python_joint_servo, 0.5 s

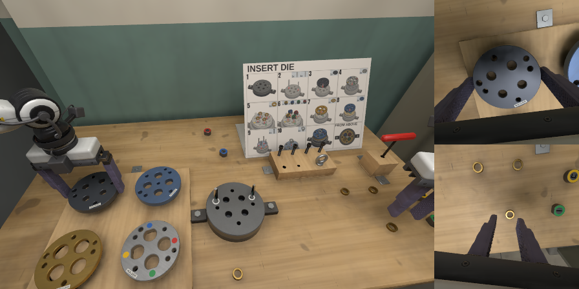R joints 110 78 -117 107 -89 82 -146, 403 -422 69, 0 -1 -100, -11 -99 1, 38. L joints 97 62 -109 99 -89 77 -135, 458 346 36, 0 0 -100, 15 -99 0, 128. Torso joints 384. Base. Camera 153 3 500, 73 2 -68, 3 -100 0
right.servo_j([1.914, 1.361, -2.035, 1.862, -1.545, 1.430, -2.550])
right.gripper.move(0.038)
left.servo_j([1.684, 1.078, -1.897, 1.733, -1.552, 1.340, -2.348])
left.gripper.move(0.128)
torso.move(0.384)
base.move(0.000, 0.000, 0.000)

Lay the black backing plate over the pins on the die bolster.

left.servo_j([1.691, 1.081, -1.892, 1.737, -1.549, 1.348, -2.348])
left.gripper.move(0.113)
